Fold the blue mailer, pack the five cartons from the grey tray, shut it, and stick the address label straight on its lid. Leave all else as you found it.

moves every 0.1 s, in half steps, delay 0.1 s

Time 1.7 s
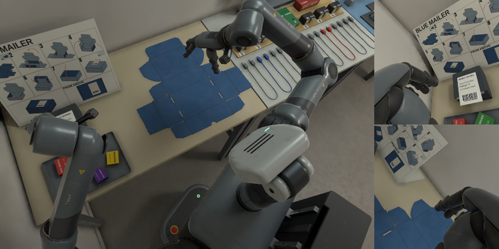C565 R525666387499600501420499560096t517487622i529606624m506607625r482607621e622661375 L426662313499600500580500440096t517513622i529394623m506393625r482393621e436677233

hold
R500494500 L500494500
R500482500e500482500 L500482500e500482500
R500466500e500466500 L500466500e500466500
R502454499e500456500 L502454499e501456502
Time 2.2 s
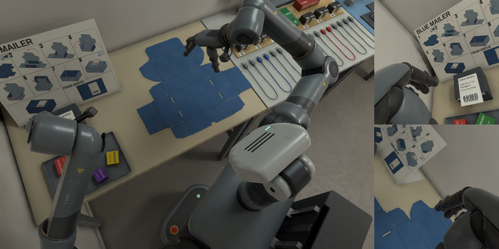C565 R525663387499600500420499560096t517487622i529606624m506607625r482607621e622660375 L426659313499600499580500440096t517513622i529394623m506393625r482393621e436676233

R501446498e499450502 L501446498e499452504
R500450500e499452502 L500450500e499452502
R500458500e500458500 L498458501e500458500
R500460500e500460500 L500460500e499460498
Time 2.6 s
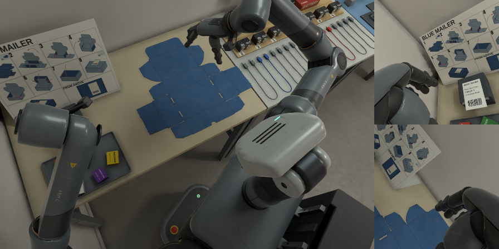C565 R525652387499600501420499560096t517487622i529606624m506607625r482607621e622649376 L426648313499600499580500440096t517513622i529394623m506393625r482393621e436665234

R500462500e500460500 L500462500e499460498
R500468500e502466499 L500468500e501466498
R499480498e503474497 L500480500e503474495
hold
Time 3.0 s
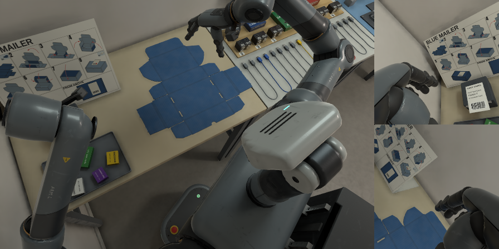C565 R525644387499600500420499560096t517487622i529606624m506607625r482607621e622641376 L426640313499600500580500440096t517513622i529394623m506393625r482393621e436657234

hold
hold
hold
hold
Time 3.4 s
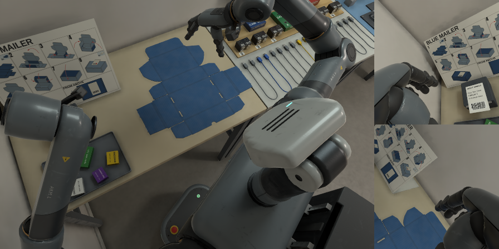C565 R525644387499600500420499560096t517487622i529606623m506607625r482607621e622640375 L426641313499600499580500440096t517513622i529394623m506393625r482393621e436656233

B497500501
B487500506
R502498499 B473500513
L508494492 B460499519
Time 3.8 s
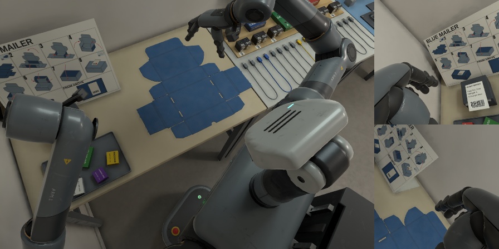C565 R525645385500600500419500559096t517487622i529606623m506607625r482607621e623640374 L427641310500600499581500441096t517513622i529394623m506393625r482393621e438656231

B450499524
B443499526
R503498497 L503498497 B440499527
B440498528
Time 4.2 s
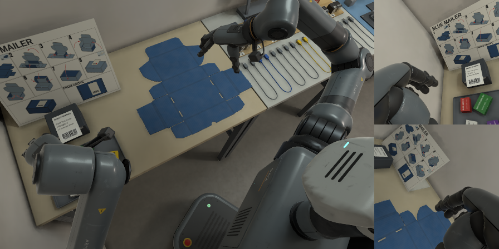C565 R537644369499600501415499553096t517487622i529606623m506607625r482607621e633640367 L444640287499600500585500447096t517513622i529394623m506393625r482393621e458655212

B444498526
B451499521
B461499515
B473500511
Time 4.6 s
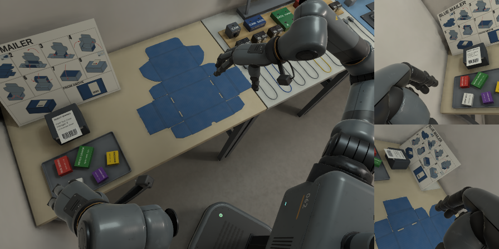C565 R548644353499600501412499547096t517487622i529606623m506607625r482607621e644640359 L462640265499600500588501453096t517513622i529394623m506393625r482393621e482656190

B487500505
B498500495
B503500483
B504500469
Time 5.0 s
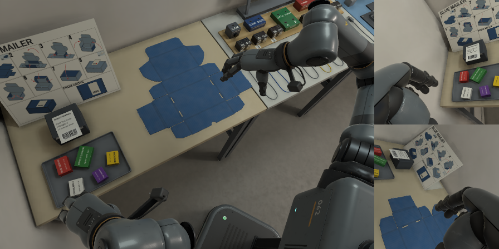C565 R551644351499600501411499546096t517487622i529606623m506607625r482607621e649640356 L466640262499600500589501454096t517513622i529394623m506393625r482393621e489656185

R504500501 L503498503 B505500455
R510498499 B506500444
B507499435
R501500504 L501500504 B507499429
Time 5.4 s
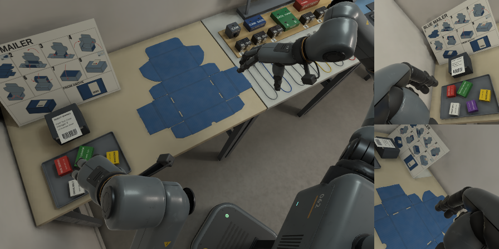C565 R567644358499600501419499558096t517487622i529606623m506607625r482607621e661640350 L469640283499600500581501442096t517513622i529394623m506393625r482393621e482655201

L499502502 B508499426
B508499425
B508499427
B507499431
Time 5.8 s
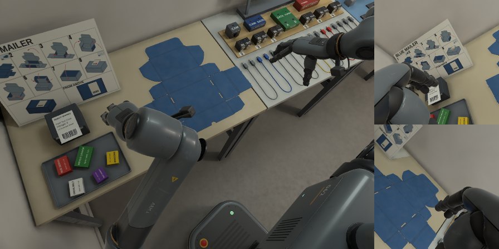C565 R592644366500600501434499575096t517487622i529606623m506607625r482607621e682640337 L480640314499600500566500425096t517513622i529394623m506393625r482393621e474655230

R501500498 B506499439
B505499449
R498500499 B504500461
L497500497 B503500474
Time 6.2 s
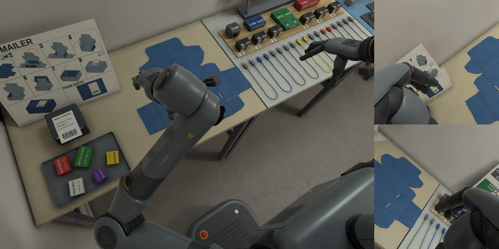C565 R613644367499600501448499585096t517487622i529606623m506607625r482607621e697640321 L493640335499600500552500415096t517513622i529394623m506393625r482393621e473655255

R496498499 B502500488
L497500497
hold
hold
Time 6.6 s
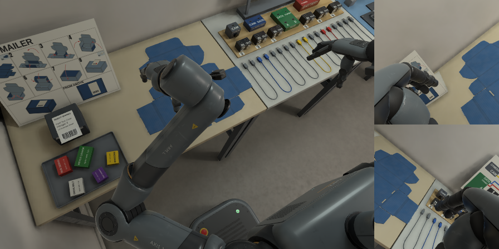C565 R616644367500600501451499587096t517487622i529606623m506607625r482607621e701640317 L496640339499600500549500413096t517513622i529394623m506393625r482393621e473655262

hold
hold
hold
hold
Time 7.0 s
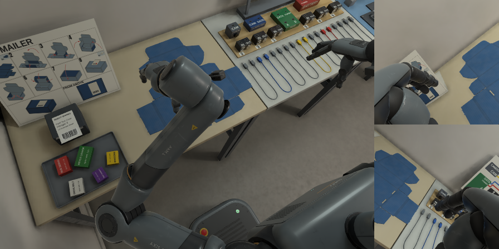C565 R616644367500600501451499587096t517487622i529606623m506607625r482607621e701640317 L496640339499600500549500413096t517513622i529394623m506393625r482393621e473656262

hold
Lt509495502i500496498m500499500
Lt540471501i502485493m500489498r500496499
Lt558441486i503476486m500477494r499485494
Lt546418465i503471479m500464484r498477488
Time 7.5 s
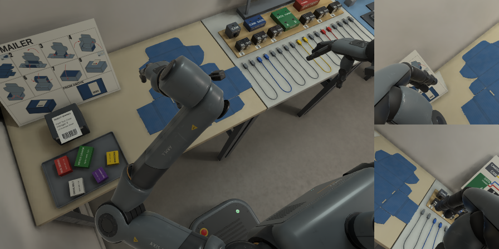C565 R616644367500600501451499587096t517487622i529606623m506607625r482607621e701640317 L496640339499600500549500413094t545496624i530386620m506386624r482390620e473656262

Lt504415454i503475478m500468481r497475484
Lt483443467i502486486m500484488
Lt480473485m500493492r499489491
Lt491494498i500501501m500500499
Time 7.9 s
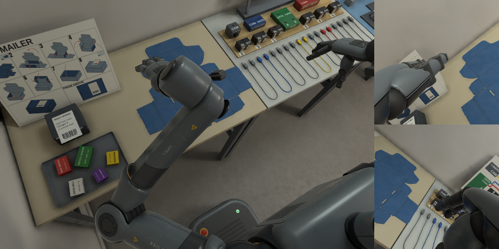C565 R616644367500600501451499587096t517487622i529606623m506607625r482607621e701640317 L496640339499600500549500413032t568403577i533358598m506351606r479362604e473656262

Lt494504507i499509509m500527517r501513510
Lt491513515i497522518m500583515r506564519
Lt482518516i497525518m500603474r509598487
Lt478517511m500571444r506579446
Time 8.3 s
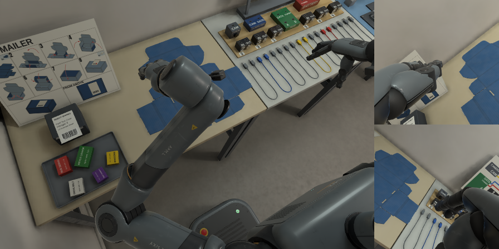C565 R616644367500600501451499587096t517487622i529606623m506607625r482607621e701640317 L496640339499600500549500413000t556408587i531374612m506413624r483405621e473656262

Lt485511506i499510505m500526454
Lt492505501i499506503m500503482
Lt497502501m500500493
Lt498501500m500499494r500499495
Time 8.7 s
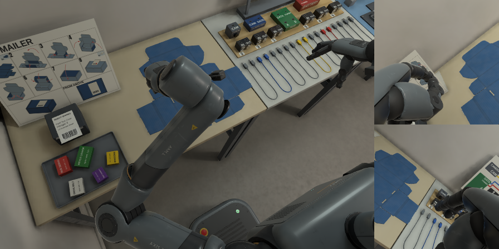C565 R616644367500600501451499587096t517487622i529606623m506607625r482607621e701640317 L496640339499600500549500413000t537422595i530389620m506460570r487463564e473656262

Li500501500
R495500497497502505500
R486500495492504510500
R480500495488506518500
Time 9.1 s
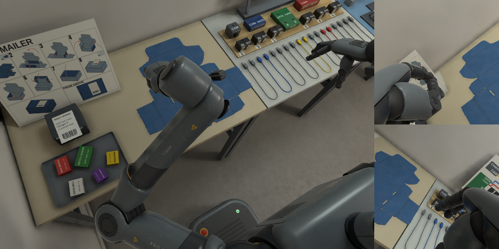C565 R615644366497600499452499588096t517487622i529606623m506607625r482607621e701640317 L496640339499600500549500413000t536423595i529390621m506460564r487462560e473656262

R471500493483508523500
R464500489479510528500
R460494488472514536500
R455490487466518542500
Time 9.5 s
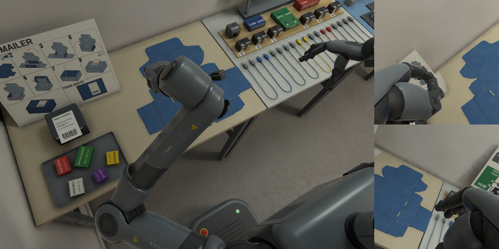C565 R608644364478597486457504590096t517487622i529606623m506607625r482607621e700641318 L496640339499600500549500413000t536423595i530390621m506460564r487462560e473656262

R449484487460520546500
R445478488453522548500
R445470490443526550500
R447462496433528553500
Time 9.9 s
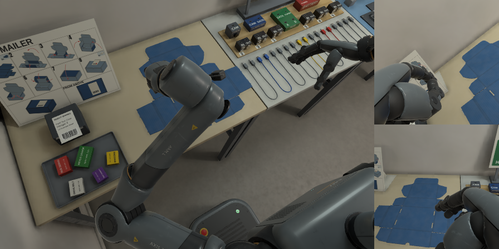C565 R595639360444575464468521592096t517487622i529606623m506607625r482607621e699644319 L496640339499600500549500413000t536423595i530390621m506460564r487462560e473656262

R449456503426530555500e487530514
R454450514417532555500
R461448525407532554500
R467448538398532552500
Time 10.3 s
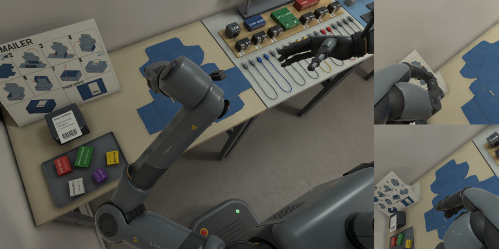C565 R583627361414518452471560575096t517487622i529606623m506607625r482607621e697649322 L496640339499600500549500413000t536423595i530390621m506460564r487462560e473656262

R473452553389530550500
R478462566382528548500
R484478579376524546500
R487496590371522543500
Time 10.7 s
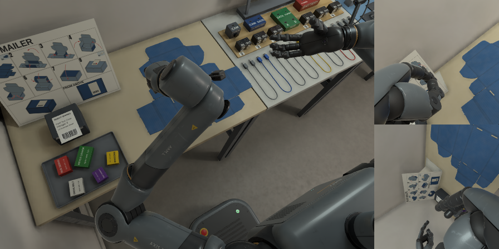C565 R578615375412455484453587516096t517487622i529606623m506607625r482607621e693654326 L496640339499600500549500413000t536423595i530390621m506460564r487462560e473656262

R488514594366516540500
R487530590363510539500
R480544582365504536500
R479540582377512537500
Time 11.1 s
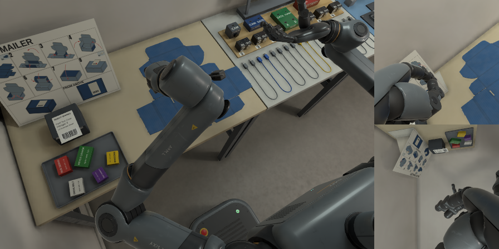C565 R575619397429448548430547447096t517487622i529606623m506607625r482607621e688659330 L496640339499600500549500413000t536423595i530390621m506460564r487462560e473656262

R482534586391524535500
R484538581399530533500
R484552571401530531500
R484568558404530528500
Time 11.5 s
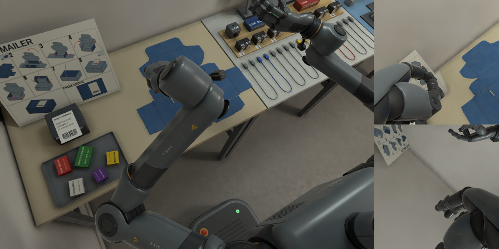C565 R571629417450489586417478448096t517487622i529606623m506607625r482607621e682663334 L496640339499600500549500413000t536423595i530390621m506460564r487462560e473656262

R483578544407530525500
R481584530413528521500
R481588515416528520500
R482588503422528517500e477506514
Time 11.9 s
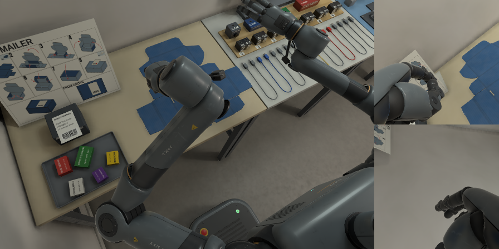C565 R568649426465542584419442496096t517487622i529606623m506607625r482607621e676665339 L496640339499600500549500413000t536423595i530390621m506460564r487462560e473656262

R483586490428526511500e479498516
R487580483436526507500e481498515
R488574478441524505500e481500513
R489566474449524501500e481498513
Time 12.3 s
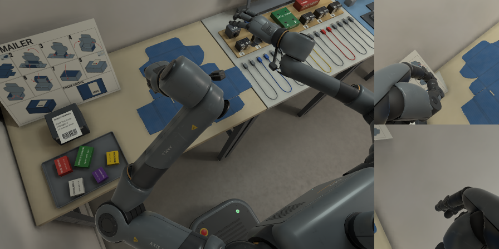C565 R565669423474578557428445542096t517487622i529606623m506607625r482607621e671666342 L496640339499600500549500413000t536423595i530390621m506460564r487462560e473656262

R493558473456522499500e482498511
R495550472463520500500e486498510
R497542474468516498500e488498507
R498532478474512497500e489498507
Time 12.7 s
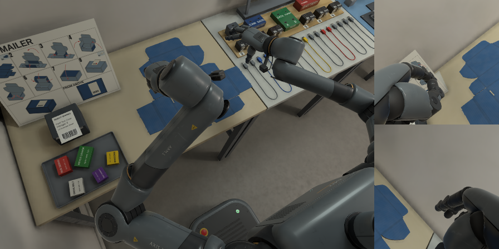C565 R563682416481592533437463568096t517487622i529606623m506607625r482607621e668666344 L496640339499600500549500413000t536423595i530390621m506460564r487462560e473656262

R497524482481510497500e491498506
R498516486487508497500
R500508492
hold
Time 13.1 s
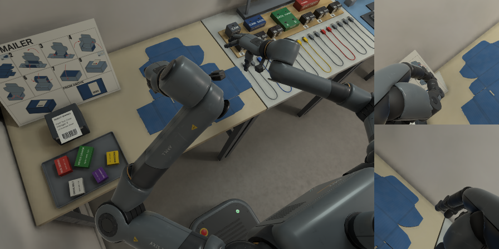C565 R563687413484596522442473577096t517487622i529606623m506607625r482607621e666666345 L496640339499600500549500413000t536423595i530390621m506460564r487462560e473656262

R500500500500500500500
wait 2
Rt501500500i500501500
Rt520512503i501507497m500504500r500501500
Rt550541496i502520489m500513497r499509497
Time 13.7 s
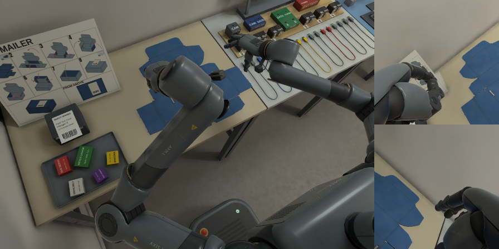C565 R563687413484596522442473577096t517487622i529606623m506607625r482607621e665666345 L496640339499600500549500413000t536423595i530390621m506460564r487462560e473656262

Rt558570478i503527482m500532488r498516493
Rt532587459i504531474m500532485r497527484
Rt495575457i502519482m500527483r497528480
Rt479545474m500514488
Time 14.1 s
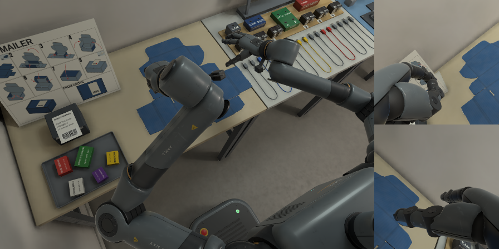C565 R563687413484596522442473577062t582556601i532632608m506638614r480625613e665666345 L496640339499600500549500413000t536423595i530390621m506460564r487462560e473656262

Rt484517491m500507493r499507493
Rt493502502i500499501m500491507
Rt493493511i499489510m500448523r503468520
Rt487486516i498483513m500402501r508416513
